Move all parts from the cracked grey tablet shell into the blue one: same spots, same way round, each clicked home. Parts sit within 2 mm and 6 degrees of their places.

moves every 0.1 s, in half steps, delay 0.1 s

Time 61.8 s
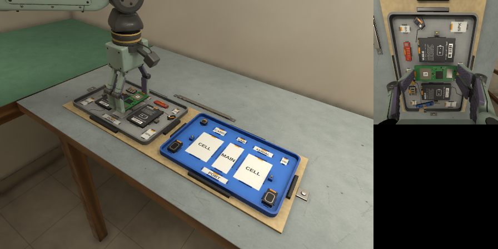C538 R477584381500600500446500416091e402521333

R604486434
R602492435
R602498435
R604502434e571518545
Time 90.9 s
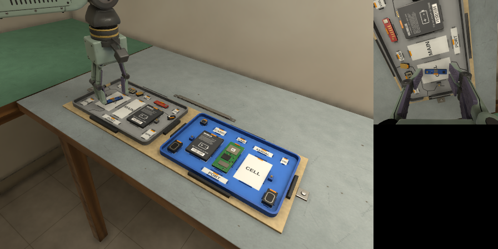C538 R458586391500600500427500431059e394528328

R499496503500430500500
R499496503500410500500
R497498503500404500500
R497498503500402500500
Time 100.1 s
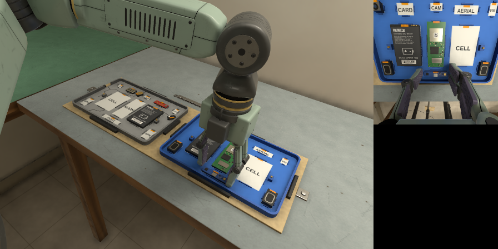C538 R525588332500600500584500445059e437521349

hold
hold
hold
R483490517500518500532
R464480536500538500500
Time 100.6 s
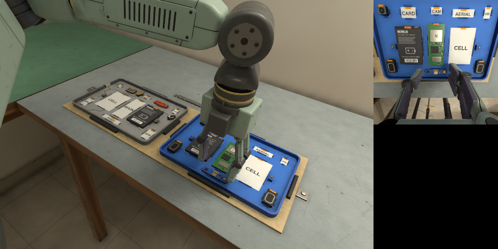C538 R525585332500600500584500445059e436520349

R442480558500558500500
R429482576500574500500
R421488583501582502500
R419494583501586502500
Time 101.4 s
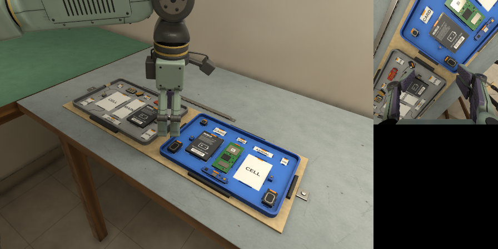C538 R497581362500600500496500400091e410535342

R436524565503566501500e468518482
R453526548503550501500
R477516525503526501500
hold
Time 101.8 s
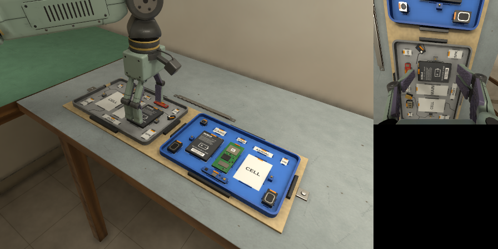C538 R483586376500600500449500414091e402539338

R502500499500502500500
R502500499
hold
hold
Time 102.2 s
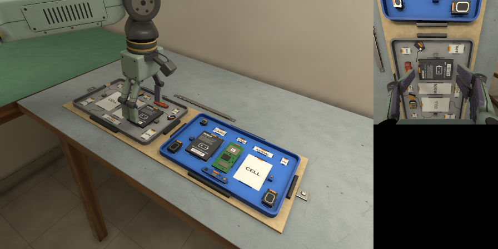C538 R482587376500600500446500416091e402539338

R500506500
R500516500
R500522500
R500522500
hold
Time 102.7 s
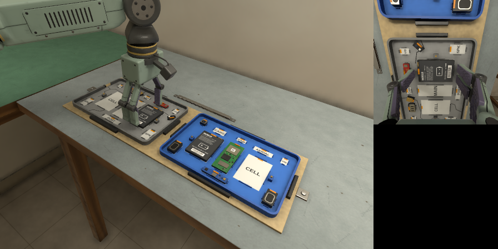C538 R482589377500600500446500416091e402540338

R499504498
hold
R500500500
R500500500500500500481
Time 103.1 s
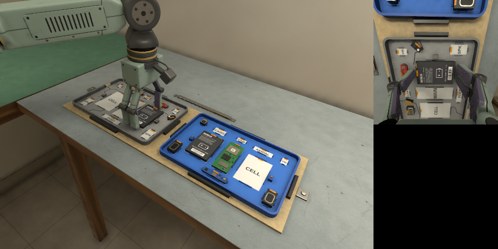C538 R482591376500600500446500416091e401541338

R500500500
hold
hold
hold
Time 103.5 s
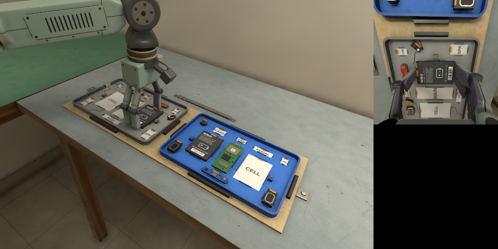C538 R482591376500600500446500416083e401541338

hold
R500498500
R500482500
R502466499
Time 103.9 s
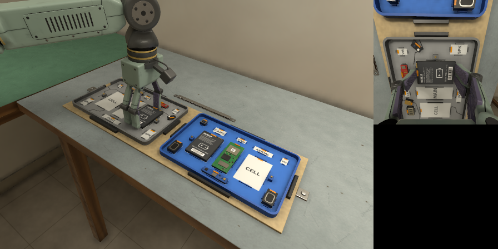C538 R482591376500600500446500416083e401541338

R512466492
R529476481
R561480462
R588480444
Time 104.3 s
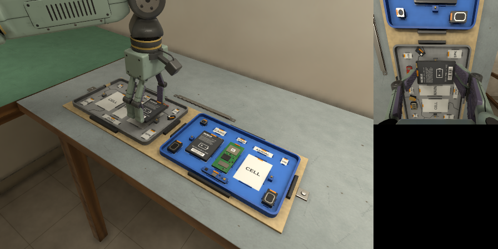C538 R489584372500600500446500416082e406537340

R602484435
R602488435
R602494435
R600500435
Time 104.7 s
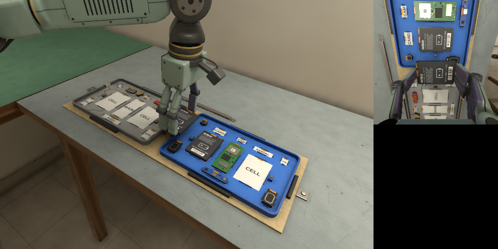C538 R508581360500600500446500416082e417533346

R600504435
R602508435
R602514435
R600518435
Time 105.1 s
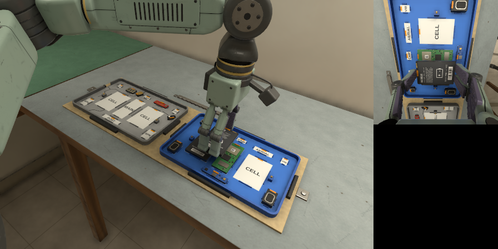C538 R530582346500600500446500416082e437530352

R580520449e586508508
R557520463
R529514481499502498500
R509504495
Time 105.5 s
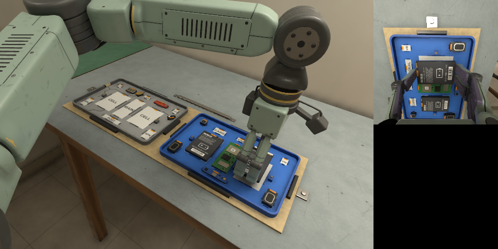C538 R545587336500600500446500416082e456530354

hold
hold
R500506500
R499512498
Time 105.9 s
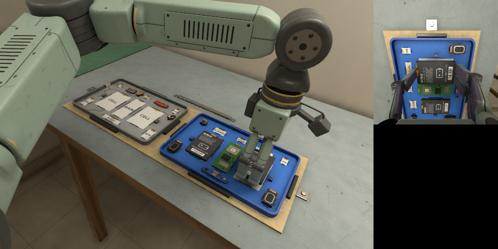C538 R545587336500600500445500416082e457531354

R499516498
R500516500
R500518500
R500518500
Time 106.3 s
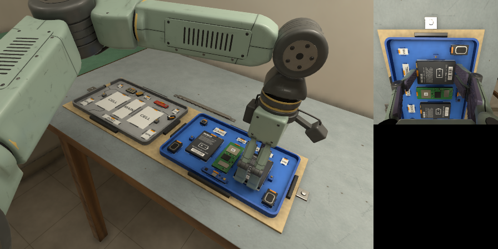C538 R545590336500600500445500416082e457532355

R500520500
R500524500
R500526500
R500524500
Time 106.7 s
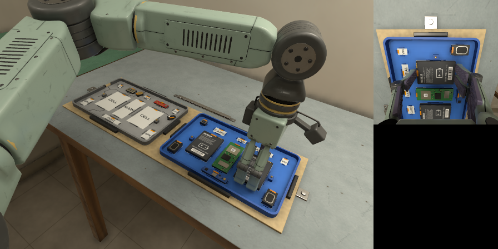C538 R545591336501600500445500416083e457533355

R500512500
R500500500
R500494500501500502500
R500492500
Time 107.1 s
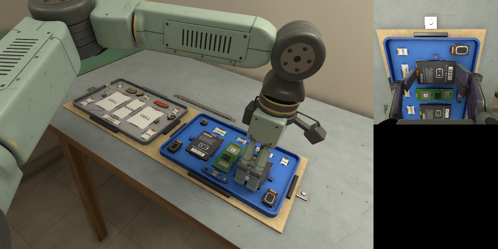C538 R545591336501600500445500416083e457533355

hold
hold
hold
R500500500
R500504500
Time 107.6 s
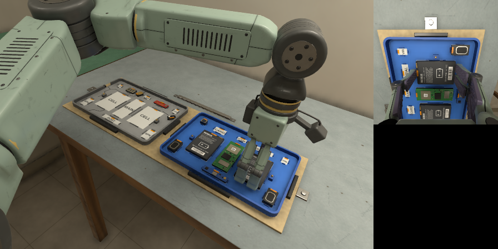C538 R545590336501600500445500416082e457532355

R500504500
hold
hold
R498500501501500502510
R498500501501500502504
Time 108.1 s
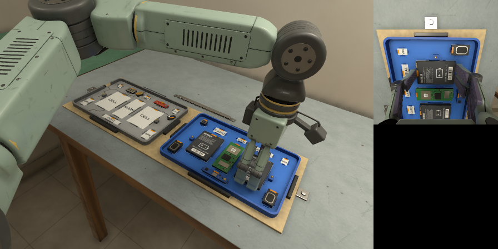C538 R546591336501600500445500416082e457532355

hold
hold
R502490499
R502474499
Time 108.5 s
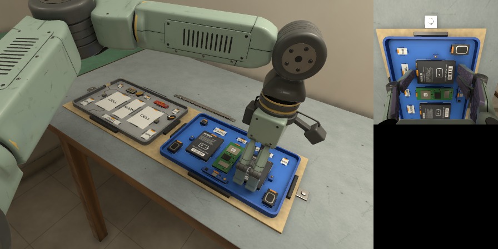C538 R545591336500600500445500416093e457532355

R499470498
hold
R500496500
hold
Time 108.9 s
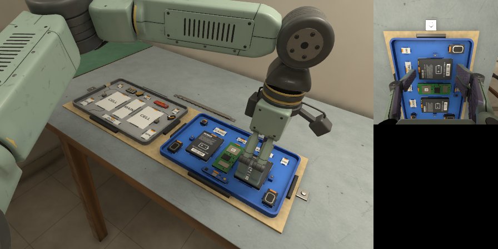C538 R545586335500600500445500416087e457530354

R500500500
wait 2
R481492517500500500460
R458484538500500500460
R435480561500500500460
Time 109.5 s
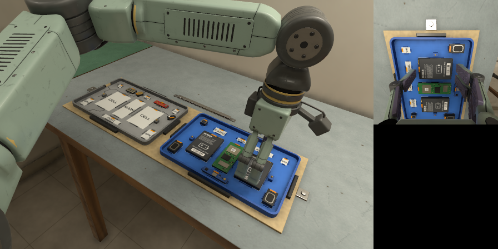C538 R544586337500600500445500416085e456530354

R418482575500500500460
R410486582500500500460
R406488584500500500461
R406492584
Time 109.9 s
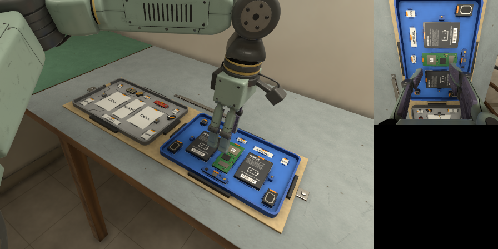C538 R528582352500600500445500416054e438530352

R409494585
R409496585
R410498582
R410500582
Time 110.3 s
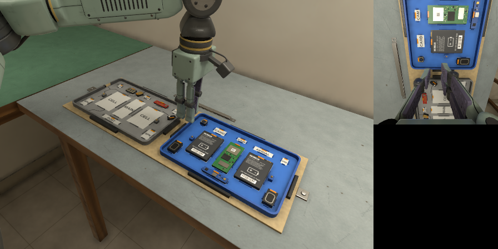C538 R506580372501600500445500416024e418533346

R410504582501498502500
R408506583
R408508583
R410512582
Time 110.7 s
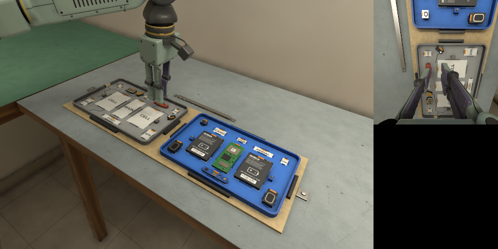C538 R488581387500600500446500416024e411535343

R411516580
R426518566
R449518548
R473512526
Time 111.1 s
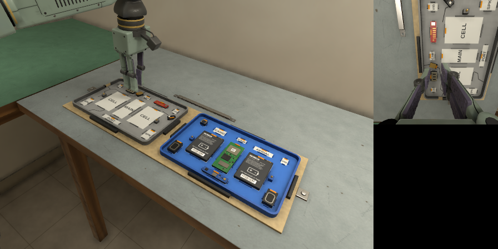C538 R469584405500600500446500416024e407538341

hold
hold
hold
hold
